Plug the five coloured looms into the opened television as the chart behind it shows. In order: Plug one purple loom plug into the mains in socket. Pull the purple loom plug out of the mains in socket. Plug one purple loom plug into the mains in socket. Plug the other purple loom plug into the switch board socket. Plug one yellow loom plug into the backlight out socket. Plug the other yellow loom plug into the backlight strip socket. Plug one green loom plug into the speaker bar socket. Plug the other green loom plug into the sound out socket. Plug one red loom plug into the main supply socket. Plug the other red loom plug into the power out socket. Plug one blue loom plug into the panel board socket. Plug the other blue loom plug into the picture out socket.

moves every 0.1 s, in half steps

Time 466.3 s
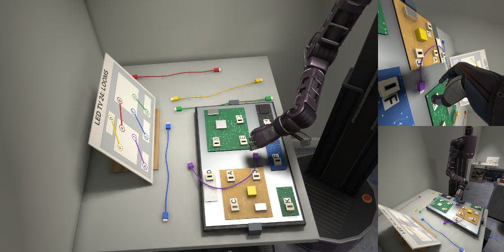C551 R543734415480591537411498455019t512517605i513561605m505537562r492534555l482533550e599683471

R502478499491508508500
R500468500489514507500
R493458496493522504500
R488456490498528501500e516506455
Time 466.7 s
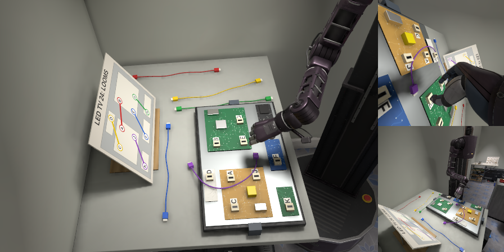C551 R542727415481592534406493467019t512517605i513561605m505537562r492534555l482533550e601683471

R485464487503534497500e544508411
R488480486508538494500e558502384
R500508485508538494500e542494396
R508530488505532497500e518490428
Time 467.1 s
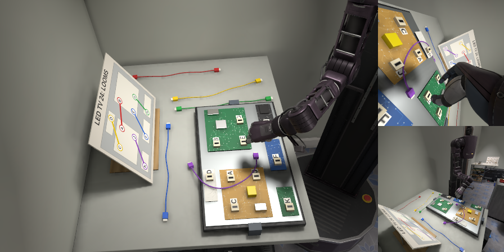C551 R541725413494591540400497492019t512517605i513561605m505537562r492534555l482533550e610684451

R511546493501524498500e499494468
R514550496496516499500e490498493
R511542497496508499500e486502506
R506528500e488502507
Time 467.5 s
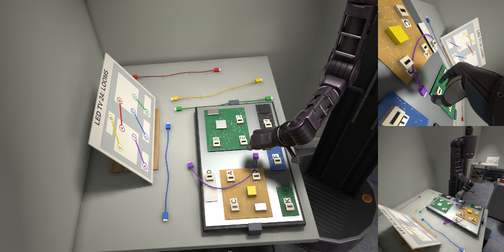C551 R543734412499592539400498502019t512517605i513561605m505537562r492534555l482533550e609683447

R502512499e493500504
hold
hold
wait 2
R502508499
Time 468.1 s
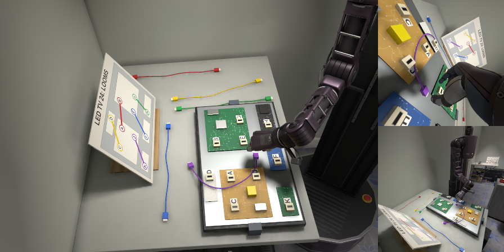C551 R543735412499592539400498502019t512517605i513561605m505537562r492534555l482533550e608683448

R502516499e486500504
R501530498502500499500e476500503
R501538498504500499500e476498495
R501542498504500499500
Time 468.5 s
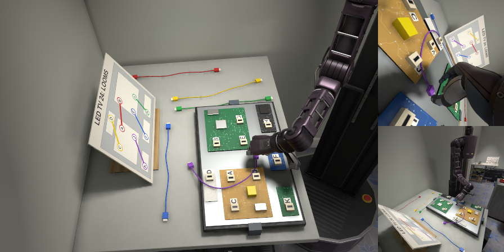C551 R542742412499591541400498502019t512517605i513561605m505537562r492534555l482533550e604683448

R502536499502500499500
R502524499
R502514499
hold
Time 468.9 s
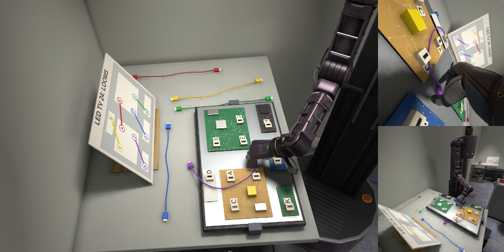C551 R543747412500591542400499502019t512517605i513561605m505537562r492534555l482533550e602682446

hold
hold
Rt501505500i500496500
hold
Rt501505500i500496500
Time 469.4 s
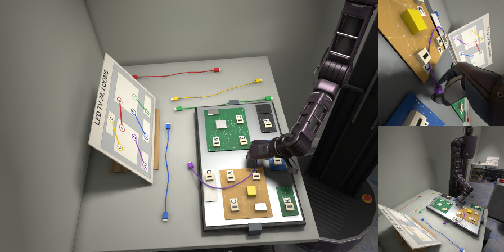C551 R543747412500591542400499502014t513521605i513559605m505537562r492534555l482533550e602682446

Rt500505500i500495500
Rt500504500
Rt500504500i500495500
Rt500504500i500495500
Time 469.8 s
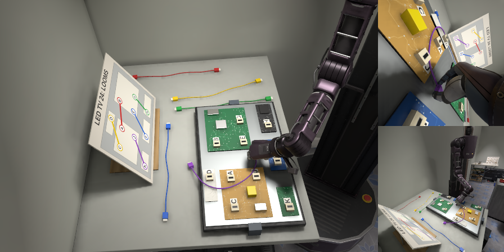C551 R543747412500591542400499502008t513525605i513554605m505537562r492534555l482533550e602682446

Rt500504500i500495500
Rt500504499i500496499
Rt501511496i502490496m500500498r500500498l500500498
Rt502517493i503484493m500500497l501500498
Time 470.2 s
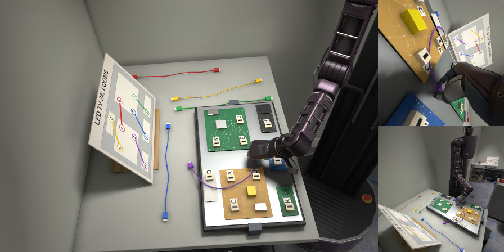C551 R543747412500591542400499502006t513527604i513553605m505537561r492534554l482533549e602682446

Rt502518493i503483493r500500497
Rm500500497l501501498
Rr500500498
Rm500500497r500500498l500500498
Rr500500498l500500498
hold
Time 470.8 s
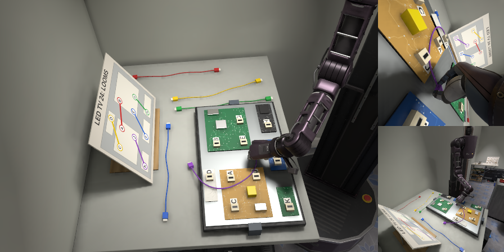C551 R543747412500591542400499502005t513527604i513552605m505537557r492534551l482534546e602682446

Rt502519493i503482493m500500498r500500498l500500498
R502494501t502521492i503480492m500500498r500501498
R502486501m500500498l500501498
R502476501497500503500m500500498
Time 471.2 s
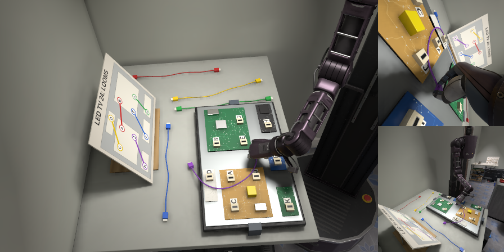C551 R542744412499591541400498502005t513527604i513552605m505537554r492534548l482534543e603683447

R502464501494498507500r500501499
R503450505488494511500m500501498l500501499
R502438507483490516500
R501428511475486520500
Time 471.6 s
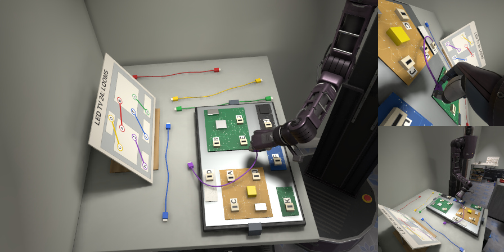C551 R542734413490594532401490497005t513528604i513552605m505538552r492535548l482535543e607684454

R502424513468484522500r499501499
R502420515462482522500
R499418516456480520500e514494598
R497416516453478517500e495486607
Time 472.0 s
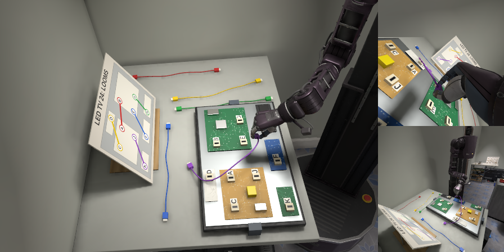C551 R541718415474597502404475490005t513528604i513552605m505538552r491536547l482535542e613684471

R498418514453478511500e486478602
R496416513453478505500
R496414513454478499500
R495408511454480492500
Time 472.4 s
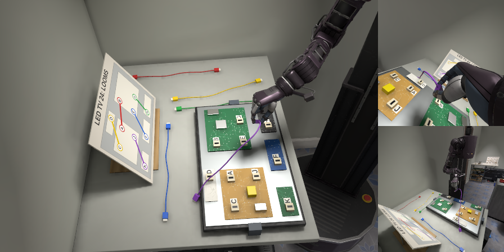C551 R540700417475591467406468484005t513528604i513552605m505538552r491536547l482535542e609679491

R495408511454482486500
R493408510456484478500e442452574
R492408512458488473500e435448570
R489410515462492468500
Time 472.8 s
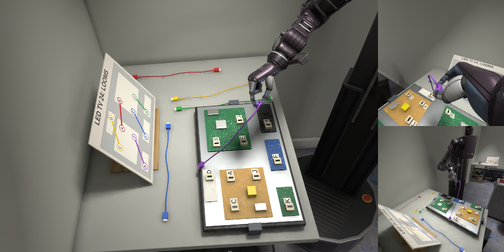C551 R539680419493579439404479484005t513528604i513552605m505538552r491536547l482535542e598670506

R487418521465494462500
R482428532468500459500
R478438546473504456500
R471450562480510456500
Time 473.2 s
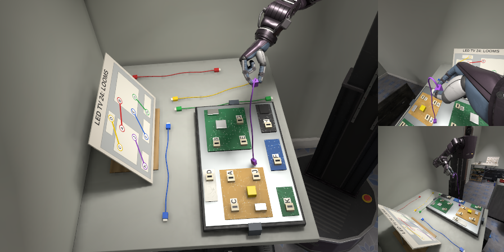C551 R535666427514563424401505486005t513528604i513552605m505538552r491536547l482535542e589657517

R465460575483516459500
R462472585488524463500
R462486583493528467500e521480519
R468508564500530473500e517498505
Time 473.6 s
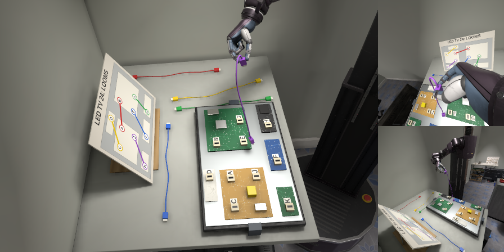C551 R527660444515553417405530502005t513528604i513552605m505538552r491536547l482535542e591648524

R474528538505532476500
R482552503511532478500
R488568469514530481500
R494580438515524486500
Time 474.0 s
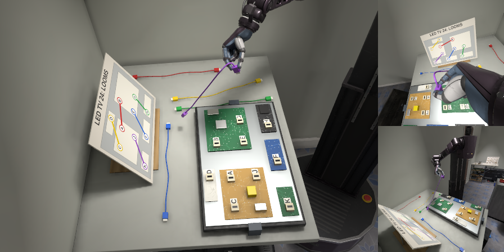C551 R523672444505558419413542524005t513528604i513552605m505538552r491536547l482535542e590652522

R496582415516516490500
R498582401516508496500
R498580395515504500500
R499576393513496506500
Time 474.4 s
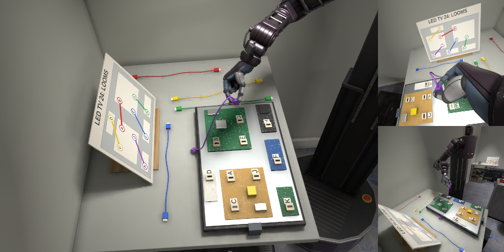C551 R522691421503566425415540533005t513528604i513552605m505538552r491536547l482535542e579665502

R501578394510490509500
R510578398507482517500
R518580405504478522500
R531582419500474527500
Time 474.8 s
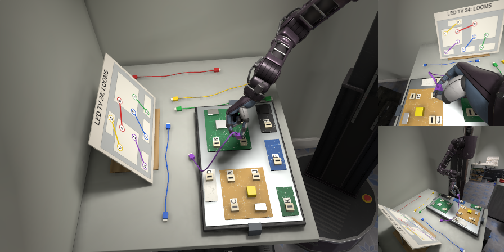C551 R524706404503569428407529523005t513528604i513552605m505538552r491536547l482535542e579672490

R541586433497472530500
R552588451495472532500
R557586465493474529500e554526481
R554582479494478525500
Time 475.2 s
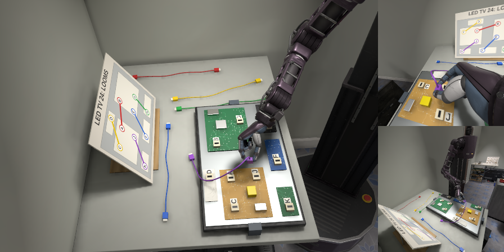C551 R534723394503567426400509504005t513528604i513552605m505538552r491536547l482535542e588678483

R546574487494482519500
R533558493496488513500
R520542496498494508500
R509528498
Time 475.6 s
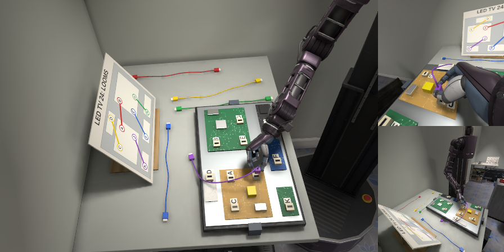C551 R540734392503565424400500496005t513528604i513552605m505538552r491536547l482535542e597682478

R502516499
hold
hold
R502500499
hold
